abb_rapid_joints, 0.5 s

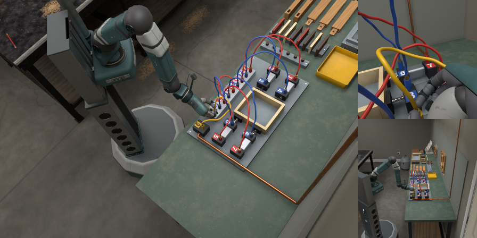R joints 45 45 132 -54 62, 456 -341 912, 75 1 -67, 1 -100 0, 0, tips 18 35 107, 19 55 109, 7 44 74. Torso joints 694. Base. Camera 327 -1014 2100, -3 50 -87, 96 -22 -16
MoveAbsJ [44.7,44.9,131.5,-54.2,61.8], vmax, fine, tool0;
g_MoveTo 0.0;
Set_thumb [17.6,34.6,106.7];
Set_index [18.8,55.3,108.5];
Set_middle [6.5,43.8,73.9];
Set_torso [694.4];
Set_base [0.0,0.0,0.0];

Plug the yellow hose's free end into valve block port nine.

MoveAbsJ [44.5,48.3,129.9,-55.9,61.4], vmax, fine, tool0;
Set_thumb [20.1,52.0,96.5];
Set_index [22.6,38.0,97.6];
Set_middle [6.5,43.8,68.9];
